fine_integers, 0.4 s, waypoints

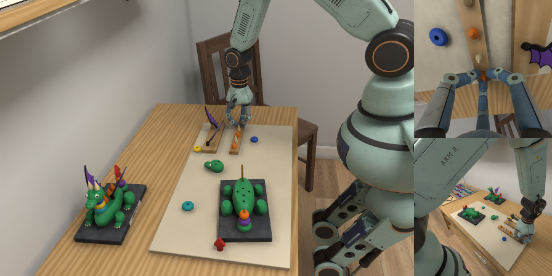R 398 -156 41, 0 0 -100, 76 -65 0, 11, tips 0 -12 146, 13 8 146, -11 7 146. Base. Camera 243 934 684, 22 -81 -54, -98 -20 -8
39775,-15598,4066,28553,13057,65,1080,0,-1247,14601,1276,756,14590,-1103,668,14585,0,0,0

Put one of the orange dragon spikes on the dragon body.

39776,-15601,4580,28551,13058,60,13,0,-462,14259,364,238,14169,-108,-29,13993,-21,12,1
